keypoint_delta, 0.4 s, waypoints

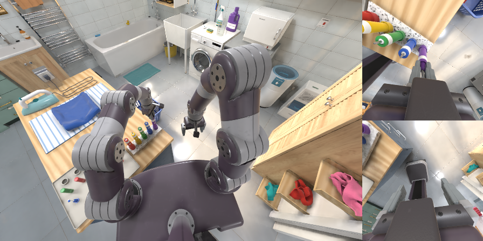R 64 619 329, 0 100 0, 98 0 21, 94. L -202 706 488, 0 100 0, 34 0 94, 15. Base. Camera 890, 0 84 54, 100 0 0

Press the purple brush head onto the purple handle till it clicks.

R499499501 L499494500497500487507500513 B500500500
